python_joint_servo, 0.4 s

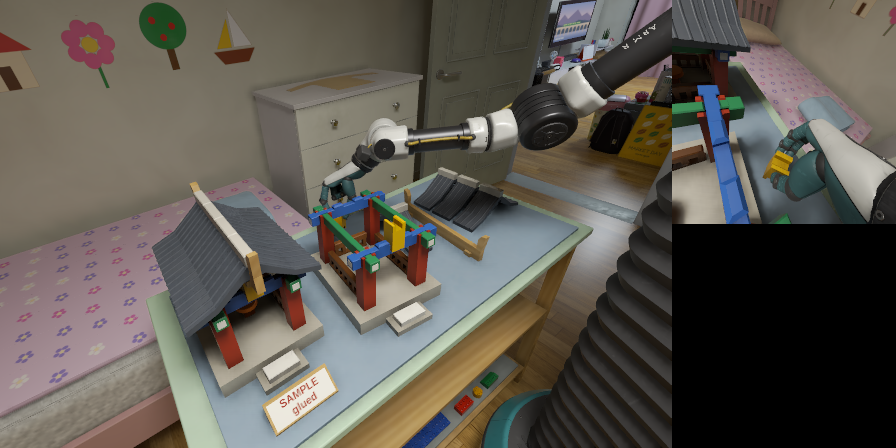R joints 26 30 57 30 -47 17, 554 -503 104, 12 21 -97, 87 -50 0, 22, tips 15 26 124, 24 63 125, 6 63 125, -10 43 56, -22 41 51. Torso joints 435. Base. Camera 660 211 545, -12 -83 -55, -98 18 -7
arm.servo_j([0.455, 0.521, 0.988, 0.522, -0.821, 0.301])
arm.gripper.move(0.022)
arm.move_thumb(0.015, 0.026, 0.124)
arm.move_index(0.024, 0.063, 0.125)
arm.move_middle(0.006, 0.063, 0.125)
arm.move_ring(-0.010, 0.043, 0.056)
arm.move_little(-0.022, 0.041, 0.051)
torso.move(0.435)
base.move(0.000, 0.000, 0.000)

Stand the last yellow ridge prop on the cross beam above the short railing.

arm.servo_j([0.487, 0.625, 1.143, 0.797, -1.054, -0.006])
arm.gripper.move(0.008)
arm.move_thumb(0.017, 0.047, 0.117)
arm.move_index(0.022, 0.052, 0.123)
arm.move_middle(0.005, 0.053, 0.121)
arm.move_ring(-0.010, 0.044, 0.055)
arm.move_little(-0.021, 0.041, 0.051)
